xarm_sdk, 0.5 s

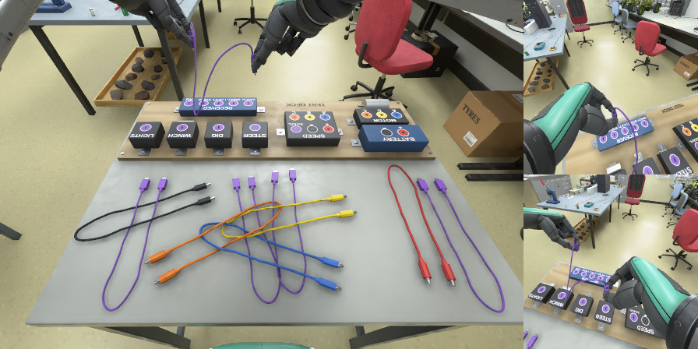R 598 9 201, 3 54 -84, 100 -5 1, 2, tips 14 35 125, 16 59 127, 7 45 64, -10 43 57, -22 41 51. L 713 158 199, 0 -54 -84, -100 0 0, 2, tips 14 -36 124, 16 -60 125, 7 -45 63, -10 -43 56, -22 -41 52. Base. Head 0 40. Camera 163 0 399, 64 0 -77, 0 -100 0
right.set_servo_cartesian([598.0, 8.7, 201.3, 179.6, -33.0, 87.6])
right.set_gripper_position(18)
right.move_thumb(14.4, 35.0, 124.6)
right.move_index(16.3, 59.0, 126.6)
right.move_middle(6.6, 45.0, 63.5)
right.move_ring(-10.0, 43.0, 56.8)
right.move_little(-21.7, 41.4, 51.2)
left.set_servo_cartesian([712.5, 158.2, 198.6, -179.9, -32.8, -90.2])
left.set_gripper_position(17)
left.move_thumb(13.9, -35.7, 123.6)
left.move_index(15.6, -60.4, 125.3)
left.move_middle(6.9, -44.8, 63.2)
left.move_ring(-9.8, -42.8, 56.1)
left.move_little(-21.9, -41.4, 51.6)
base.move(0.0, 0.0, 0.0)
head.move(0.0, 39.9)

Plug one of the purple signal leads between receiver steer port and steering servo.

right.set_servo_cartesian([596.2, 8.2, 114.2, 179.1, -33.8, 88.0])
right.set_gripper_position(0)
right.move_thumb(16.7, 45.2, 121.4)
right.move_index(17.6, 48.9, 123.5)
right.move_middle(6.5, 45.2, 63.1)
right.move_ring(-10.1, 43.1, 56.9)
right.move_little(-21.1, 40.6, 51.9)
left.set_servo_cartesian([711.2, 159.8, 105.1, -179.9, -32.8, -89.7])
left.set_gripper_position(0)
left.move_thumb(14.9, -42.0, 121.7)
left.move_index(16.6, -54.0, 123.3)
left.move_middle(6.9, -44.9, 63.4)
left.move_ring(-9.9, -42.9, 55.9)
left.move_little(-21.5, -41.4, 51.8)
base.move(0.1, 0.0, 0.0)
head.move(0.2, 39.8)
